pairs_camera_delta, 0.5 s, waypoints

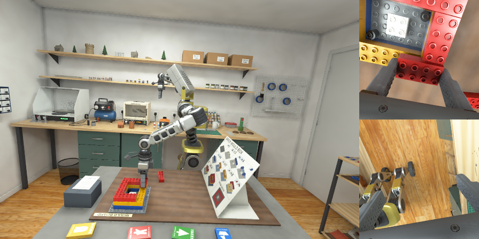R -198 -228 1662, -7 98 18, -1 -19 98, 110. L -184 317 842, -7 98 18, -5 -18 98, 62. Base. Camera 1379, 7 -98 -18

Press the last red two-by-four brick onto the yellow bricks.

R: position x=+0 y=+0 z=+0 rotation rx=+0.0 ry=+0.0 rz=+0.0 | L: position x=-2 y=+13 z=+2 rotation rx=+0.0 ry=+0.5 rz=+0.1 grip=-10 | base forward=+0 left=+0 turn_left=+0.0
